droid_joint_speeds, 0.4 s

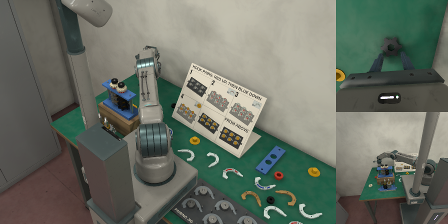R joints -49 78 -10 38 21 59 122, 549 553 845, -2 18 -98, 99 10 0, 48. Torso joints 589. Base. Camera -493 -590 1971, 55 52 -66, 68 -74 -1

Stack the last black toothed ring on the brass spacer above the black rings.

[0.00, 0.03, 0.00, -0.03, 0.00, -0.01, 0.00, 0.57, 0.000, 0.000, 0.000, 0.000]
